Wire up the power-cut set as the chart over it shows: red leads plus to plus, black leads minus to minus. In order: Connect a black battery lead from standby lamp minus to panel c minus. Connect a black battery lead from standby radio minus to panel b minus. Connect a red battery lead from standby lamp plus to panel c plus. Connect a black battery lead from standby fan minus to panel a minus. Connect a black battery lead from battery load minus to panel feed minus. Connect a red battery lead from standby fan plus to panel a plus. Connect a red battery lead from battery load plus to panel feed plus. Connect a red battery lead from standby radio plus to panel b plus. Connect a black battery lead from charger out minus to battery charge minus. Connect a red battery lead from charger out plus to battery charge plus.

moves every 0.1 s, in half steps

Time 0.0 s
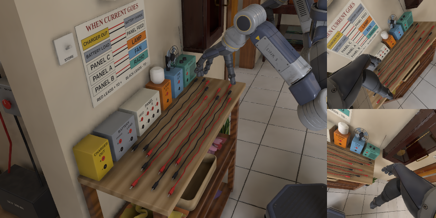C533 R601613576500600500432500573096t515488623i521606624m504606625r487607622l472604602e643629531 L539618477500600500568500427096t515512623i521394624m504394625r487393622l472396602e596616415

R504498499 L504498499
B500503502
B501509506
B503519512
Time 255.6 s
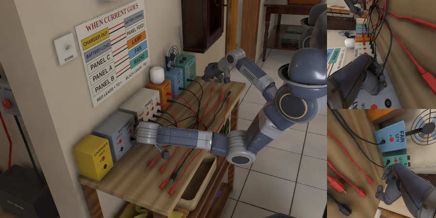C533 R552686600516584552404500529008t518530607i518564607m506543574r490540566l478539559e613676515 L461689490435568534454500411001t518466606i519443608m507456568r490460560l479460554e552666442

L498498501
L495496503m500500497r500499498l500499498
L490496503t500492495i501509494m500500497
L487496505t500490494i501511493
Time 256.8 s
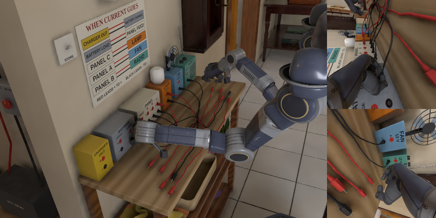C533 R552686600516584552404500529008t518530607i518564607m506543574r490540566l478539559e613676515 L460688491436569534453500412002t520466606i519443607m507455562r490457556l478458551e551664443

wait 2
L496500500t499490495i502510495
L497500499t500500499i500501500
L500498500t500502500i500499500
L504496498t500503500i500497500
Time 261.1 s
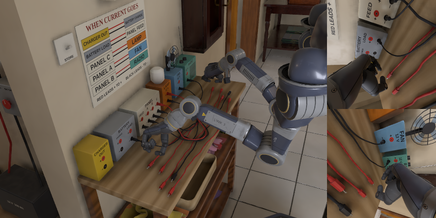C533 R552686600516584552404500529008t518530607i518564607m506543574r490540566l478539559e613676514 L478686463472584453585500447008t518470606i518436607m507456574r490460566l479461560e580670444

L501500497
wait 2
R503510505 L500504496
R505522513 L499510494
R506532511 L498518492
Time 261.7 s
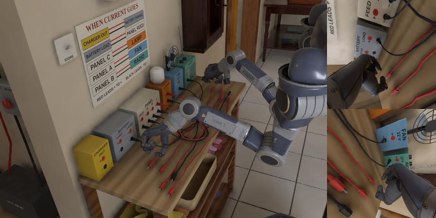C533 R553688601516584552404500529008t518530607i518564607m506543574r490540566l478539559e613676515 L478687462472584453585500447008t518470606i518436607m507456574r490460566l479461560e580670443

R503534505 L496522493500498500500
R501530497 L498524492
R498524492 L497524490
R495514482 L498522492
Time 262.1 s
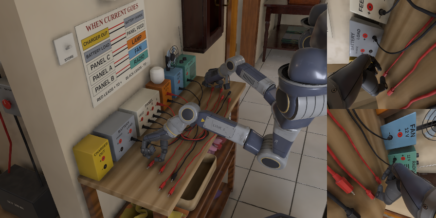C533 R553695602516584552404500529008t518530607i518564607m506543574r490540566l478539559e615676513 L477692461472584453586500448008t518470606i518436607m507456574r490460566l479461560e580672441

R494504476 L499518494502498499500
R490500481 L499512498
R487498489 L499506498
R490500494 L501506497
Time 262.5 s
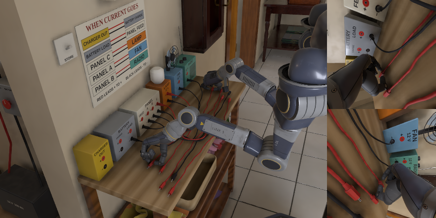C533 R550696598516584552404500529008t518531607i518564607m506543574r490540566l478539559e616677511 L476695461473584453586499449008t518470606i518436607m507456574r490460566l479461560e580672440

R495502498 L501506497
R499502498 L502504499
R504502498 L502502499
hold
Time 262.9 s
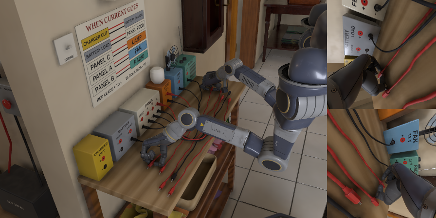C533 R550696598516584552404500529008t517531606i518564607m506543574r490540566l478539559e616677511 L476696460473584453586500449008t518470606i518436607m507456574r490460566l479461560e580672439

Rt500499500 Li500500501
hold
hold
Ri500499501
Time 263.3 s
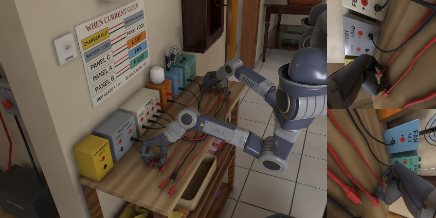C533 R550696598516584552404500529008t517531606i518564607m506543574r490540566l478539559e616677511 L476696460473584453586500449008t518470606i518437608m507456574r490460566l479461560e580672439

Rt500499500
hold
hold
Rt500502500i500497500 Lt500498501i500502501
